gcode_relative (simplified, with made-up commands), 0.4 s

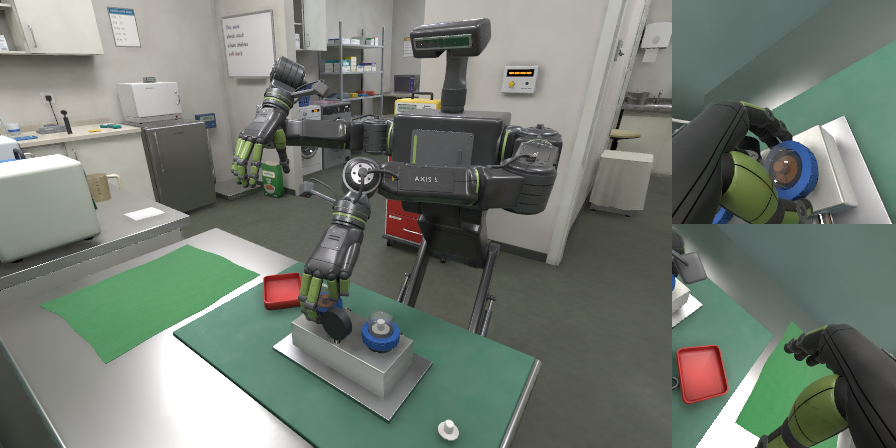R 493 -256 1079, 0 0 -100, 100 0 0, 96, tips 15 -12 123, 21 106 124, 4 106 125, -13 107 122, -28 104 102. L 634 -26 915, 0 0 -100, -100 -4 0, 58, tips 15 -9 125, 24 -82 125, 7 -83 126, -10 -42 58, -22 -42 52. Camera 1070 269 1289, -78 -48 -39, -52 85 -2

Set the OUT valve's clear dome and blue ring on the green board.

T2 G91 G1 X0.0 Y0.0 Z0.0 A0.0 B0.0 C0.0 S63.8
T2 M100 (index) -0.4 -1.3 0.0
T2 M100 (ring) 0.1 2.9 4.8
T2 M100 (little) 0.6 1.5 3.4
